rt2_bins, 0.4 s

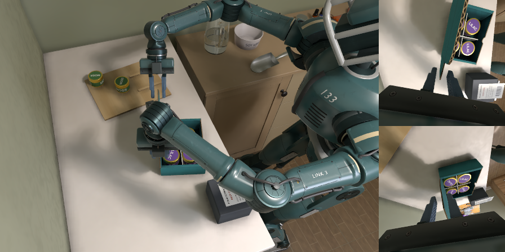R 583 -139 161, 1 57 -82, -100 4 1, 26. L 585 112 180, -1 -13 -99, -100 5 0, 26. Base. Camera 574 590 961, -9 -59 -80, -100 9 4

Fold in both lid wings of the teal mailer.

0 128 130 124 128 128 128 194 128 127 123 128 128 128 195 128 128 128
